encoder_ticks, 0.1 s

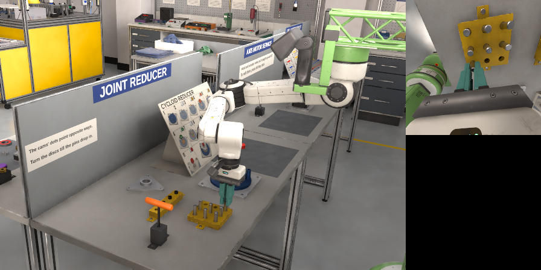R joints 8 80 -97 106 -102 86 16, 620 303 906, 0 0 -100, 99 -13 1, 10. Torso joints 432. Base. Camera 364 1418 1570, 27 -89 -36, -95 -31 4
2143,2956,939,3253,886,3026,2234,10,432,0,0,2048

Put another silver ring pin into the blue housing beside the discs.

2149,2980,963,3268,915,3045,2237,0,432,0,0,2048
